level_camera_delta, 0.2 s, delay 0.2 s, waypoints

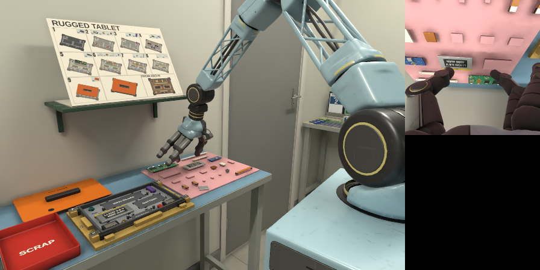R -62 376 1105, -20 96 22, -74 0 -68, 82, tips 0 -54 176, 30 124 157, 0 52 178, -30 125 156. Base. Camera 461, 0 25 97, 100 0 0

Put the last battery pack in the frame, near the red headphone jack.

R525515543500500500501t500500500i500501501m500501500r500500500 B500500500
